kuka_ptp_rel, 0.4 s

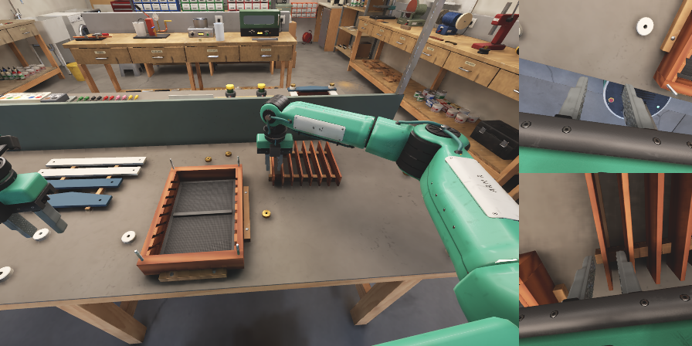R joints 85 29 -87 79 -95 89 -120, 689 -160 56, 0 -1 -100, -17 -98 1, 28. L joints 100 74 -88 124 100 -98 50, 447 361 178, 0 -1 -100, 0 -100 1, 45. Torso joints 605. Base. Head -10 42. Camera 138 -13 542, 73 -13 -67, -17 -98 0

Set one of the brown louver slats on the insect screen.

R: PTP_REL {A1 -0.26, A2 -0.01, A3 -0.10, A4 -0.06, A5 -0.17, A6 -0.27, A7 -0.03}
